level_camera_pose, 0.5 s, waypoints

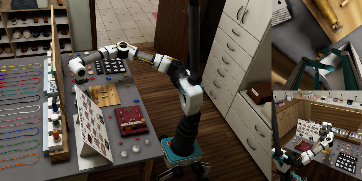R -304 1204 1148, -2 99 -10, 59 -7 -80, 62, tips 0 53 154, 26 15 200, -25 15 199. Base. Camera 1228, 4 67 74, 100 -6 0
R424801537498599490559493420062t500500500i500500500m500500500 B500500500

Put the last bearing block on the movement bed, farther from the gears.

R424802537498599490559493420044i487493499m512493499
